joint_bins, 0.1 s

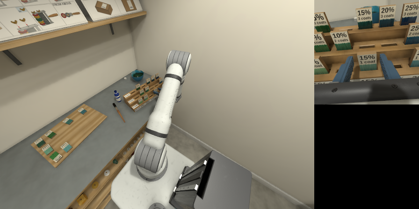R joints 76 51 113 109 65 16, 381 -503 922, 93 -19 -32, -20 -98 0, 52. Torso joints 547. Base. Camera -32 86 1574, 37 -53 -76, -82 -57 0

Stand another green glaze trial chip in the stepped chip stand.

128 122 132 123 126 129 121 128 128 128 128
